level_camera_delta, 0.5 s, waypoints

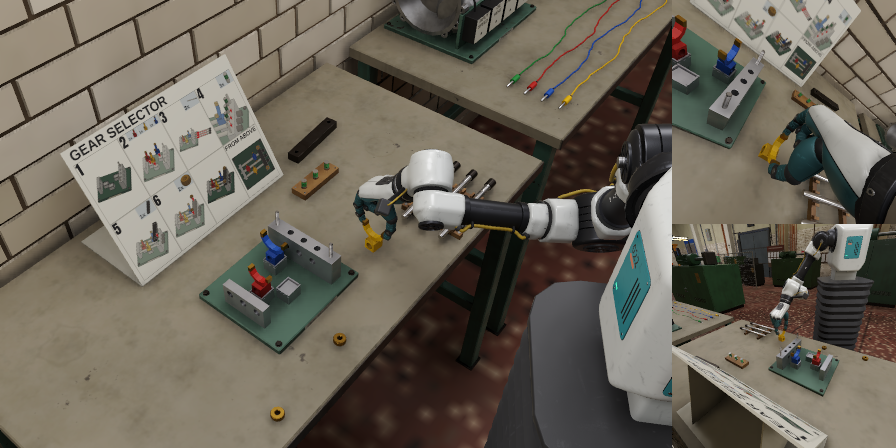R 87 1014 977, 0 100 0, -72 0 69, 33, tips 15 13 124, 14 78 125, 6 44 67, -10 40 60, -21 40 54. Base. Camera 1954, 1 72 69, 100 -1 0

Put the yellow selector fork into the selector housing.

R432410453500500500485t501524496i503478495m500501496r500501497l500502497 B500500500
